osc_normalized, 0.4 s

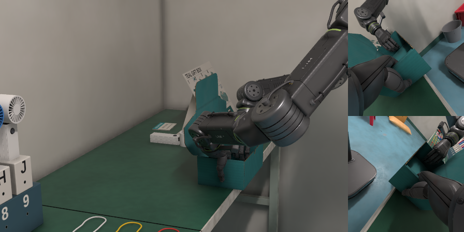R 408 -116 824, 0 -10 -99, -4 99 -10, 1, tips 14 47 102, 18 60 104, 3 61 104, -10 61 101, -23 63 92. L 419 114 829, 1 -7 -100, 3 100 -7, 2, tips 13 -33 102, 18 -46 104, 4 -47 104, -11 -48 101, -23 -48 92. Base. Camera -2 1523 1369, 36 -90 -24, -93 -37 -1

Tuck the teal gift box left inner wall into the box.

[0.000, 0.023, 0.063, 0.054, 0.002, -0.039, 1.00, 0.004, 0.005, -0.013, -0.002, 0.011, 0.005, 0.000, 0.009, -0.001, 0.000, 0.000, 0.000, 0.000, 0.007, 0.000, -0.006, 0.000, 0.058, 0.052, -0.004, 0.007, 0.99, 0.000, -0.007, -0.002, -0.003, -0.007, 0.003, 0.000, -0.016, 0.012, 0.001, 0.008, 0.002, 0.000, 0.000, 0.000, 0.000, 0.000, 0.000]
